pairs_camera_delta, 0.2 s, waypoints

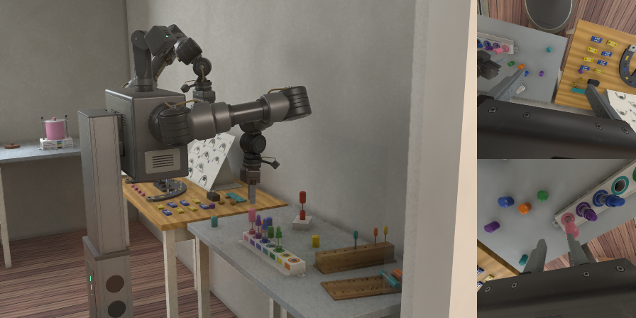R 48 145 2017, -1 97 23, 8 23 -97, 38. L -134 -148 2147, 2 98 22, -45 -18 88, 110. Base. Camera 734, -2 -98 -21

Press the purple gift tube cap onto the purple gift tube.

R: position x=+2 y=-7 z=+55 rotation rx=+1.4 ry=+8.0 rz=+4.7 | L: position x=+0 y=+0 z=+1 rotation rx=-0.1 ry=+0.0 rz=+0.0 | base forward=+0 left=+0 turn_left=+0.0
